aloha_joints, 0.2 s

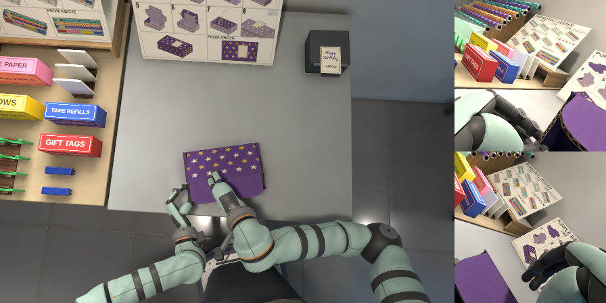R joints 43 24 -57 117 28 -100 91, 449 14 959, 33 8 -94, 90 26 34, 34, tips 13 16 105, 18 63 105, 4 62 105. L joints 40 38 -84 103 116 94 -24, 474 94 864, 74 -57 -34, -61 -79 0, 0, tips 13 -31 104, 19 -45 106, 3 -42 103. Torso joints 304. Base. Camera 385 3 1745, 18 -4 -98, -21 -98 0
[0.704, 0.655, -1.461, 1.806, 2.021, 1.636, -0.421, 0.00, 0.013, -0.031, 0.104, 0.019, -0.045, 0.106, 0.003, -0.042, 0.103, 0.752, 0.415, -0.998, 2.050, 0.492, -1.738, 1.591, 0.42, 0.013, 0.016, 0.105, 0.018, 0.063, 0.105, 0.004, 0.062, 0.105, 0.304, 0.000, 0.000, 0.000]

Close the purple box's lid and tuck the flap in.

[0.704, 0.657, -1.462, 1.806, 2.023, 1.631, -0.417, 0.00, 0.015, -0.044, 0.099, 0.017, -0.034, 0.101, 0.003, -0.041, 0.103, 0.752, 0.415, -0.996, 2.050, 0.492, -1.732, 1.591, 0.43, 0.012, 0.017, 0.105, 0.018, 0.063, 0.106, 0.004, 0.062, 0.105, 0.304, 0.000, 0.000, 0.000]
